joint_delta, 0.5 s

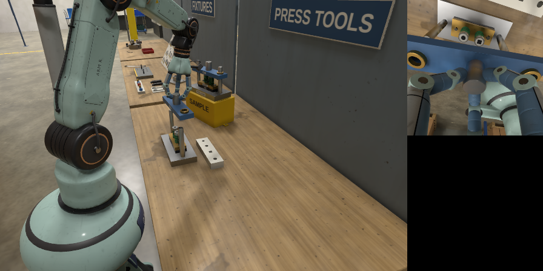R joints -41 15 98 4 73 144, 314 299 263, -21 -2 -98, -26 -96 7, 25, tips 0 -21 146, 17 10 146, -19 10 146. Torso joints 319. Base. Camera 124 -617 608, 27 83 -50, 95 -32 -2

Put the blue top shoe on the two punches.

R487514527515453549485t501526484i468483476m531480477 B500500500
